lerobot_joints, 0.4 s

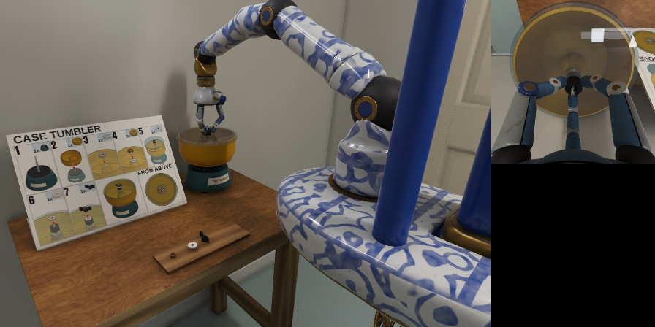R joints 4 55 5 58 -5 67 -58, 667 -21 210, 0 -1 -100, 52 85 -1, 25, tips 0 -20 146, 18 11 146, -18 10 146. Torso joints 572. Base. Camera -223 613 510, 68 -63 -36, -67 -74 3
{"j1.pos": 4.3, "j2.pos": 55.1, "j3.pos": 5.3, "j4.pos": 58.4, "j5.pos": -5.3, "j6.pos": 66.9, "j7.pos": -57.7, "grip.pos": 17, "thumb_x.pos": 0.0, "thumb_y.pos": -19.6, "thumb_z.pos": 145.9, "index_x.pos": 18.1, "index_y.pos": 10.9, "index_z.pos": 145.7, "middle_x.pos": -17.5, "middle_y.pos": 10.0, "middle_z.pos": 145.8, "t1.pos": 572.4, "forward.pos": 0.0, "left.pos": 0.0, "turn_left.pos": 0.0}

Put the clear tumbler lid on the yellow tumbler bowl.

{"j1.pos": 4.3, "j2.pos": 55.2, "j3.pos": 5.3, "j4.pos": 58.4, "j5.pos": -5.3, "j6.pos": 66.8, "j7.pos": -57.7, "grip.pos": 21, "thumb_x.pos": 0.0, "thumb_y.pos": -22.3, "thumb_z.pos": 144.9, "index_x.pos": 20.3, "index_y.pos": 11.9, "index_z.pos": 145.5, "middle_x.pos": -20.1, "middle_y.pos": 11.4, "middle_z.pos": 145.8, "t1.pos": 572.4, "forward.pos": -0.2, "left.pos": 0.1, "turn_left.pos": 0.0}
